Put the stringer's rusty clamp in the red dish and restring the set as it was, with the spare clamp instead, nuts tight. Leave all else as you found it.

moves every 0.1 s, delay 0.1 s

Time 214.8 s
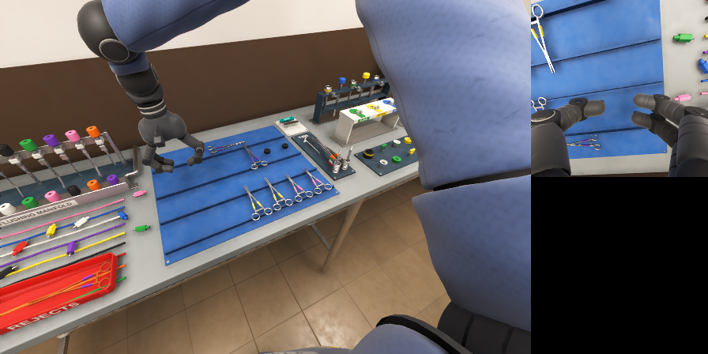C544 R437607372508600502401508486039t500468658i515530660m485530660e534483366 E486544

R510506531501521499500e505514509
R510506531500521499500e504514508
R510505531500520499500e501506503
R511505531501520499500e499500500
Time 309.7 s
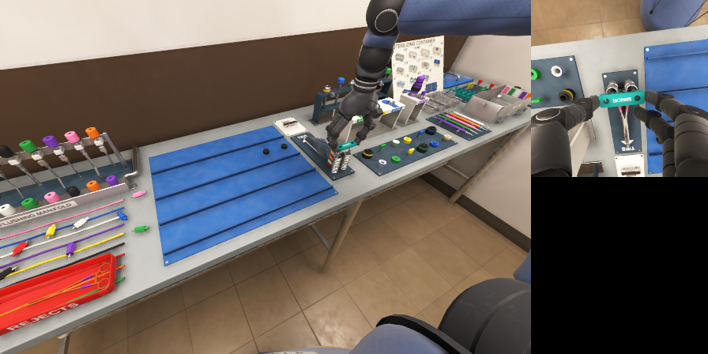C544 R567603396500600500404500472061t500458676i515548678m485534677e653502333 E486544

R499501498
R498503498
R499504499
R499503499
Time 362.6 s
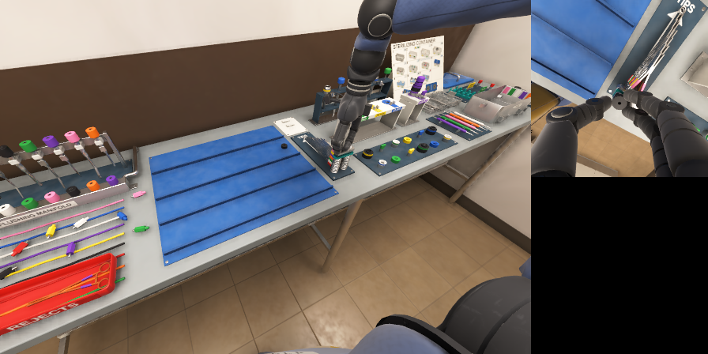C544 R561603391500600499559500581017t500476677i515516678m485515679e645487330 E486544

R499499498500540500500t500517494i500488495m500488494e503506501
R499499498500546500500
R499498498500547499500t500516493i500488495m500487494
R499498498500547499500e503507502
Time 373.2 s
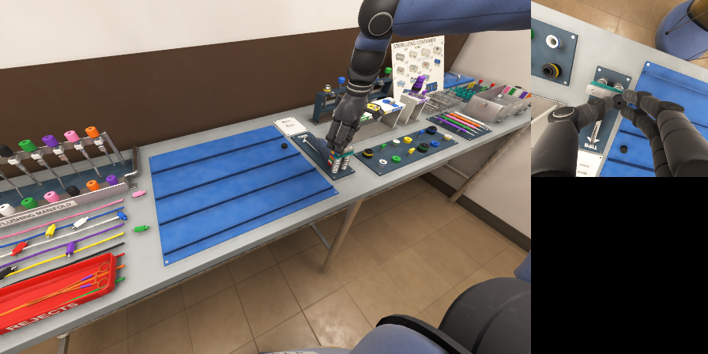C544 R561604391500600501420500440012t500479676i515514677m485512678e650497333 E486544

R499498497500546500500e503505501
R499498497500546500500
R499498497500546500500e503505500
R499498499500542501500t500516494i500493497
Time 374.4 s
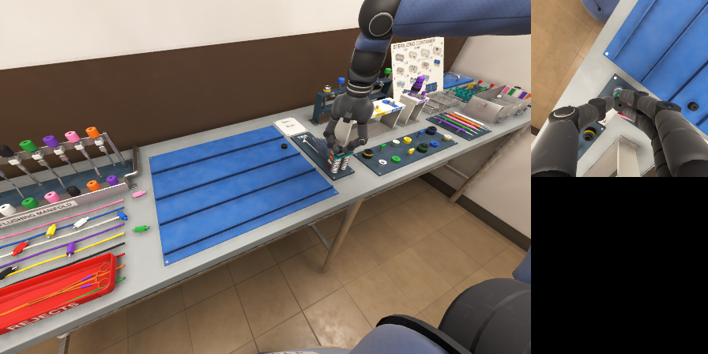C544 R561604391500600500413500550010t500480676i515509676m485517679e651501334 E486544

hold
R499498499i500499500m500479491
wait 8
Rt500510497i500500499m500486495
Rt500502499i500500499m500497499
Rt500499500i500501500m500501500
Rt500498500i500503501m500502500
Rt500497500i500504501m500503500
Rt500495500i500509501m500506500
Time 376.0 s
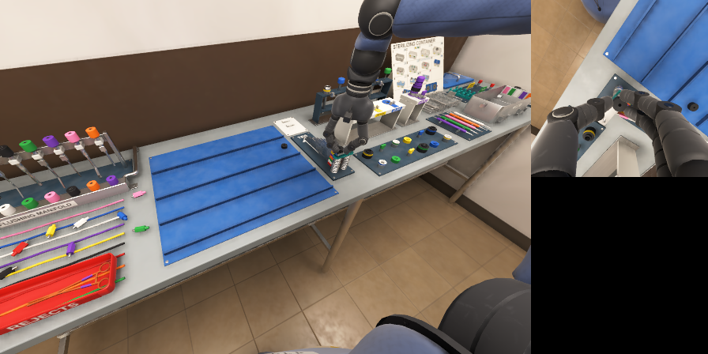C544 R561604391500600500413500550014t500478676i515510676m485519679e651500334 E486544

Rt500490500i500518501m500511499
Rt500494500i500518501m500508499
Rt500498500i500510501m500504499
hold
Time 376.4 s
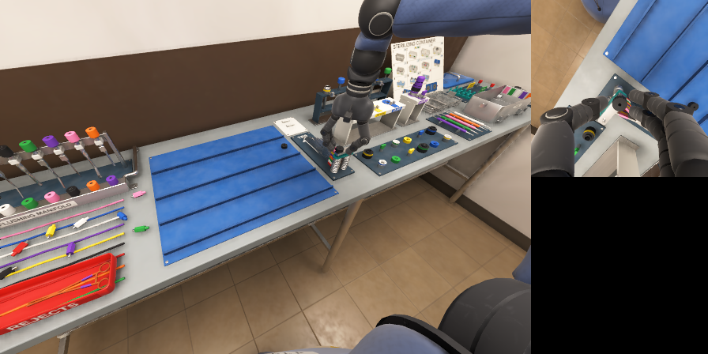C544 R561604391500600500413500550036t500470676i515528678m485528678e651500334 E486544

R499497498m500499500
R499491499
R498485500500498500500
R494480504500492500500e492482497
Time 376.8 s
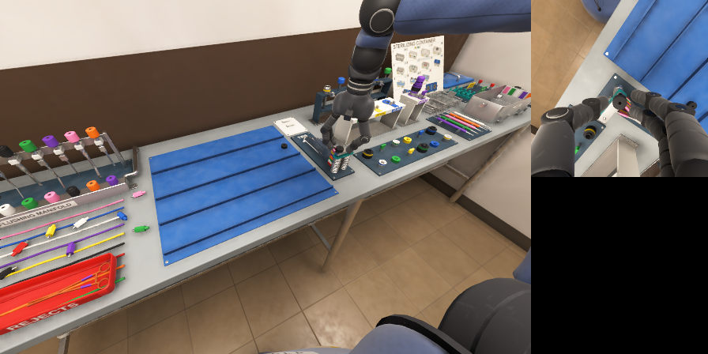C544 R561601391500600500413500549035t500471676i515528678m485528678e651500334 E486544

R488480510500484500500e483472500
R479486517500471499500e475477511
R472496522500461499500e471485519
R471503524500459500500e470490521
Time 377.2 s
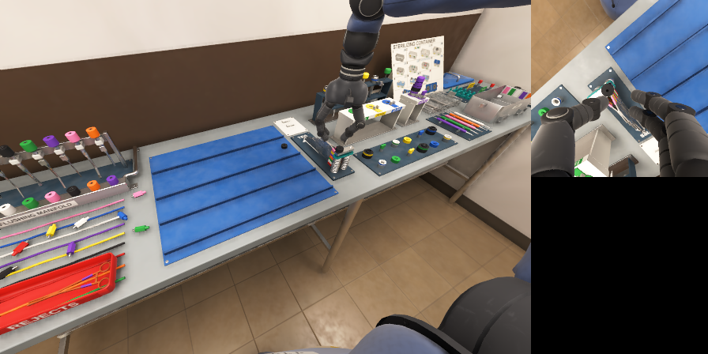C544 R554595397500600500401500517035t500471676i515528678m485528678e643490335 E486544

R473505524501460500500e474499522
R472510524501459500500e474504525
R470515525501457501500e469502525
R469518526501456500500e466500524
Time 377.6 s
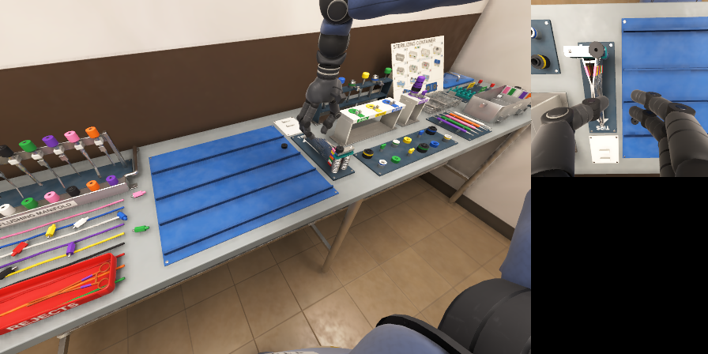C544 R539601410500600499415500447035t500471676i515528678m485528678e625487348 E486544

R470518525501456500500e464501523
R470518525501456500500e464501522
R470519525501456501500e465505522
R472520523501457501500e474522525
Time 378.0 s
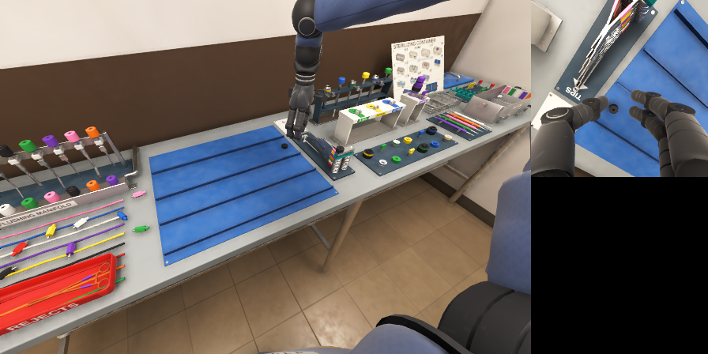C545 R528609420501600499459499409035t500471676i515528678m485528678e612486356 E486544

R475520520501460500500e479526523
R483520514501473500500e484520517
R489518507501488500500e493520513
R495514502501496501500e503521509
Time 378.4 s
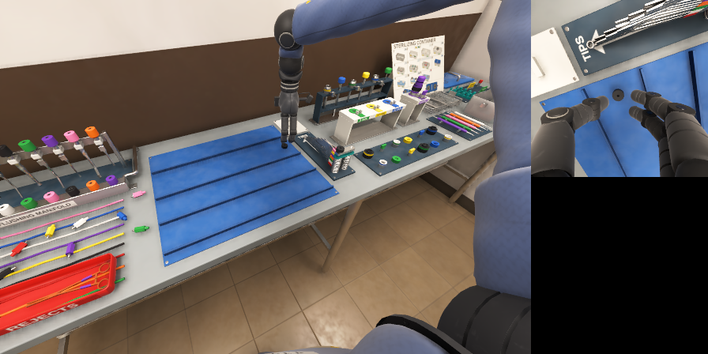C545 R518619428501600499509499400035t500471676i515528678m485528678e600496366 E486544

R499508500e505518506
R500503499501500500500e503511504
hold
hold
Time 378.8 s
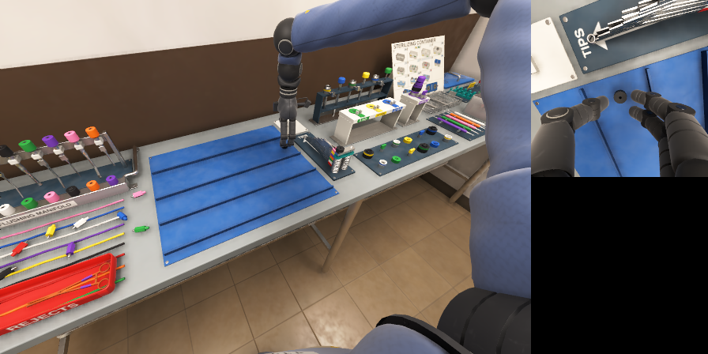C545 R518622429500600500510500400035t500471676i515528678m485528678e601500367 E486544

hold
R500502498
R500507498500501500500
R500510498
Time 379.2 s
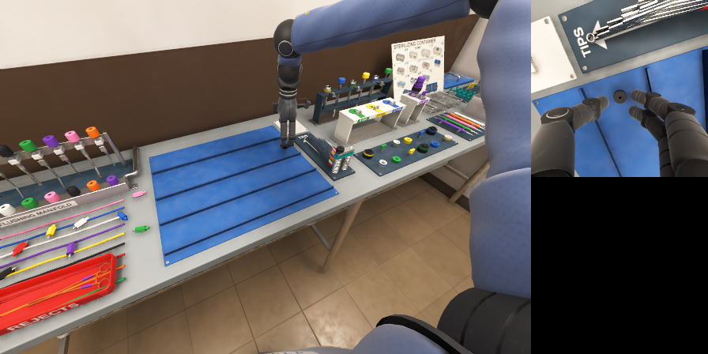C545 R518624428500600500509500400035t500471676i515528678m485528678e602501368 E486544

R499510499
R499507499
R499504498
hold
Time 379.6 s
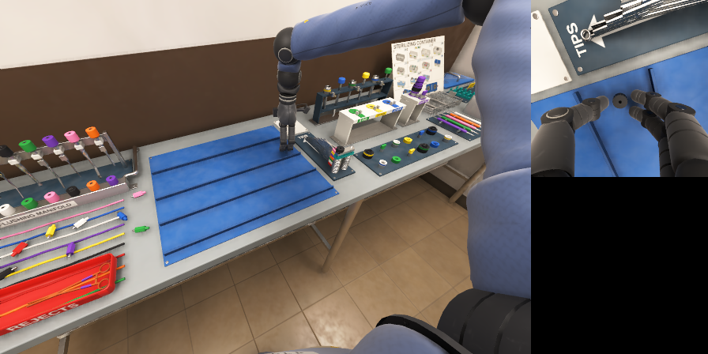C545 R518627428500600500509500400035t500471676i515528678m485528678e602503369 E486544

hold
hold
Rt500504500i500496500m500495500
hold
Rt500504500i500495500m500495500
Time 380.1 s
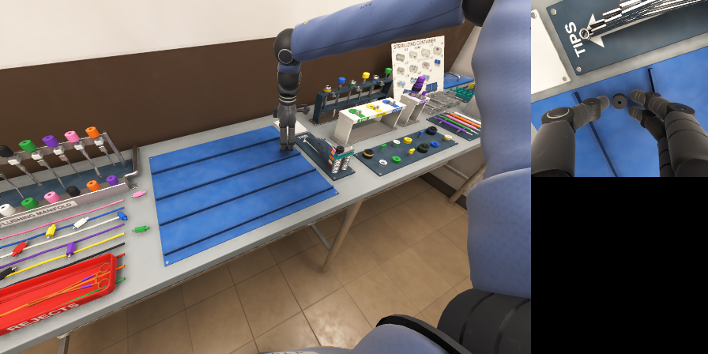C545 R518628428500600500509500400031t500473676i515526678m485525678e602503369 E486544

R499499499t500504500i500496500m500495500
Rt500504500i500496500m500495500
Rt500504500i500496500m500495500
Rt500504500i500496500m500494500
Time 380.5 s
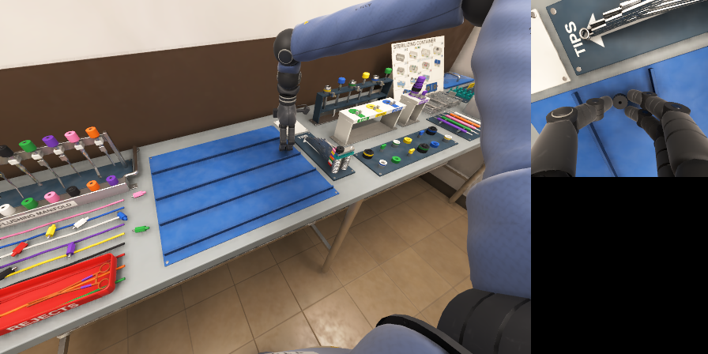C545 R518628428500600500509500400019t500478676i515521678m485519678e602503369 E486544

Rt500504500i500496500m500495500
Rt500499500i500499500m500494500
Rt500501499m500498499
Rt500505498i500497499m500497498
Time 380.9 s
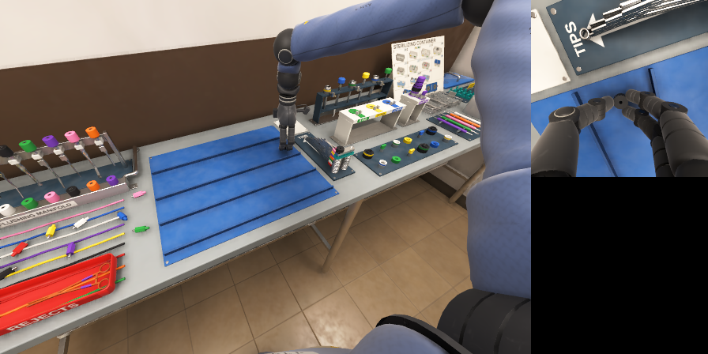C545 R518628428500600500509500400016t500479677i515519678m485515679e602503369 E486544

Rt500508498i500496499m500497498
R500496499t500505499m500497499
R500491499t500505498i500495498
R499486498m500496498
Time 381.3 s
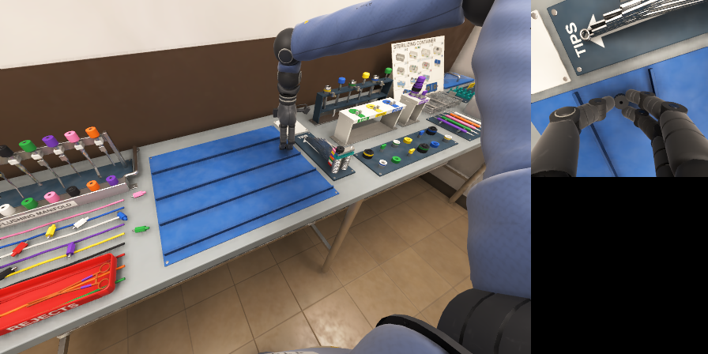C545 R518627428500600500509500400014t500481676i515519678m485515678e602503369 E486544

R499483498t500505498m500495498
R499484499
R499489499
R499494499
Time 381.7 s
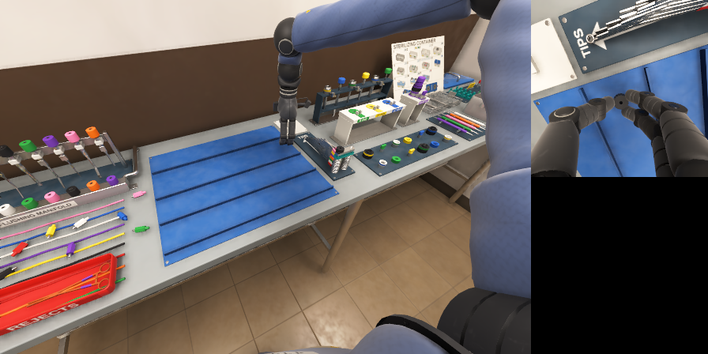C545 R518621428500600500509500400014t500481676i515518678m485514678e602500367 E486544

hold
hold
hold
R502493497
R506488495500497500500e506494495
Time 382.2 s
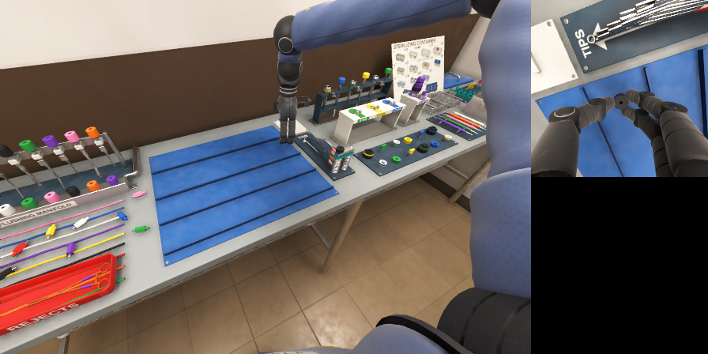C545 R518620428500600500509500400014t500481676i515518678m485514678e602500367 E486544

R512484491500485500500e511489490
R519482486500472500500e518486485
R527479482500464500500t500506498i500495498e525484480
R533477479500460500500t500507498i500494498m500495498
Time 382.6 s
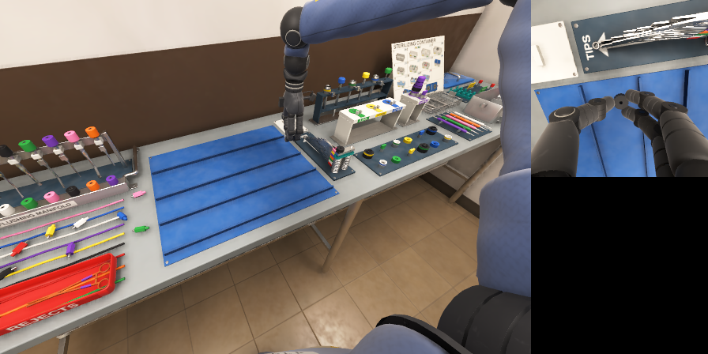C545 R524614425500600500531500405014t500481676i515518678m485514678e608494362 E486544

R534476477500458499500t500508497i500493498m500494498
R534476477500457499500
R533477477499457499500e528486473
R534477477499457499500e527486471
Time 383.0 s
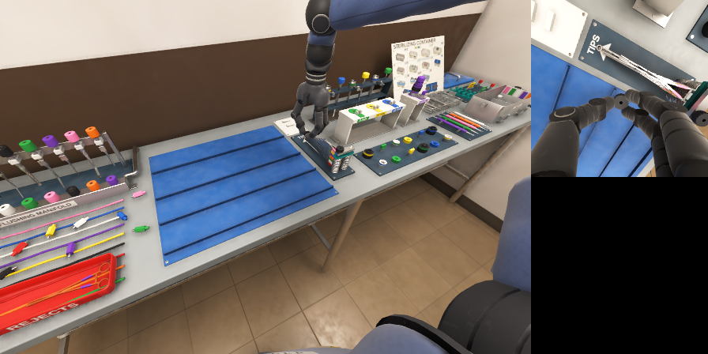C545 R541603415500600501586501450013t500481676i515518678m485514678e625485347 E486544

R534478478500458499500e528489471
R535481478500458499500e529494472
R535488477499457499500e528498473
R533495478499457499500e526502475
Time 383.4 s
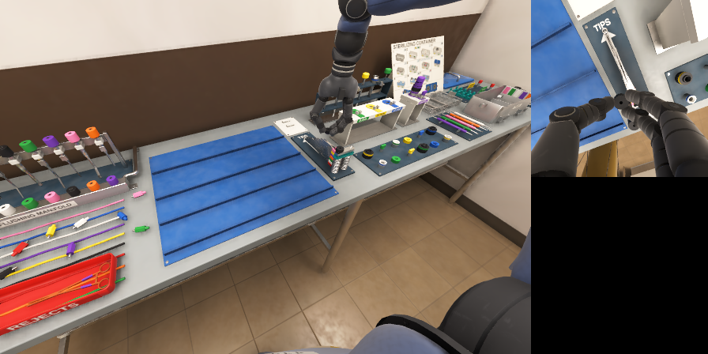C544 R555596407499600501600501505013t500481676i515518678m485514678e636482337 E486544

R529500481499460499500e527511481
R525503483500464499500e528523488
R519508487500475499500e522522493
R512511492499488499500
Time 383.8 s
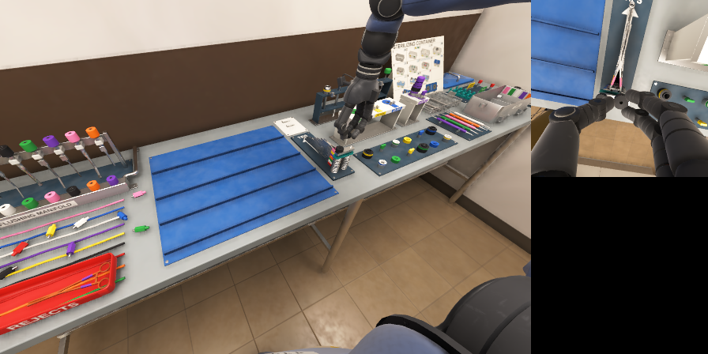C544 R568596398499600501579500562013t500481676i515518678m485514678e649487327 E486544

R504509495499496499500
R500506497
R499502499
R499500499
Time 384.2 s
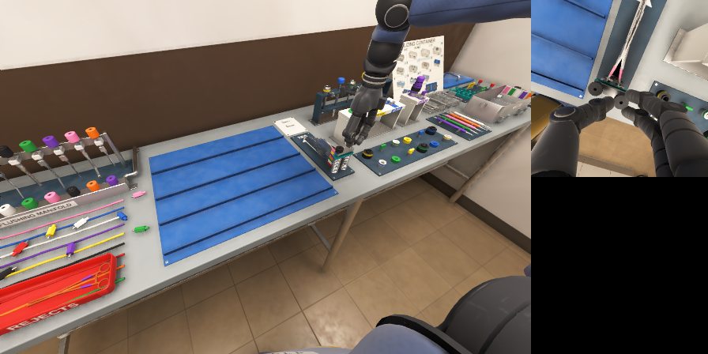C544 R572601396500600500571500570013t500481676i515518678m485514678e652491326 E486544

hold
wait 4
R499499499
R499501499
R499502499
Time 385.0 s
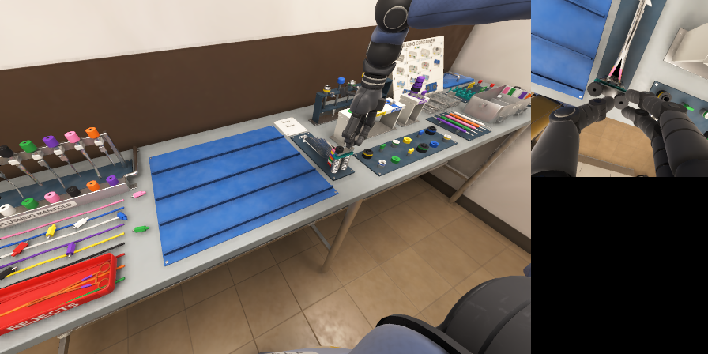C544 R572601396500600500571500570013t500481676i515518678m485514678e651491327 E486544

R500503499
R500503499
R499503499
R499502499
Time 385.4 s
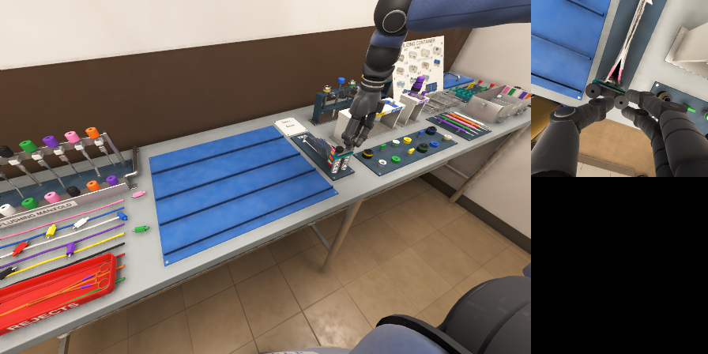C544 R572603396500600500571500570013t500481676i515518678m485514678e652492327 E486544

hold
hold
R499500499500505500500
R498501499500512500500
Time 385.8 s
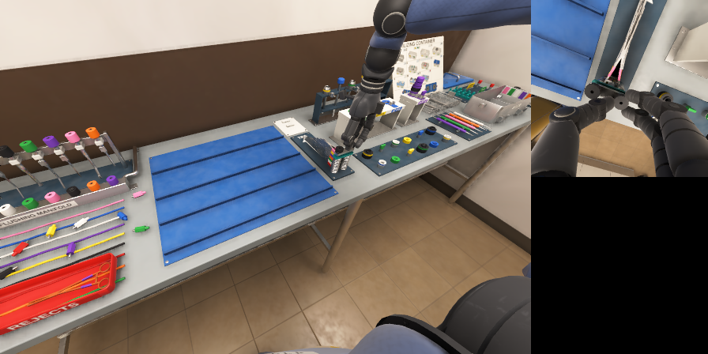C544 R572604397500600500572500569013t500481676i515518678m485514678e652492328 E486544

R498501499500522500500e502505501
R498501499500531500500
R498501500500539500500e504507501
R498501500500544501500
